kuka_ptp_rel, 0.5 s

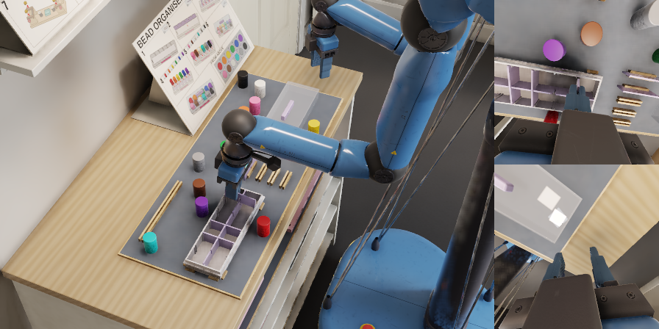R joints 0 -4 112 0 -108 -45, 404 -216 81, 0 0 -100, 70 -71 0, 46. L joints 12 0 105 1 -99 -12, 445 288 65, 9 0 -100, 0 -100 0, 2. Torso joints 763. Base. Camera -40 1305 1344, 28 -63 -72, -92 -40 -1

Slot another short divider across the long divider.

R: PTP_REL {A1 0.02, A2 -0.07, A3 0.10, A4 0.01, A5 -0.01, A6 -0.02}
L: PTP_REL {A1 -0.57, A2 2.58, A3 -6.79, A4 -0.90, A5 0.01, A6 0.37}
L: GRIP(0.0)
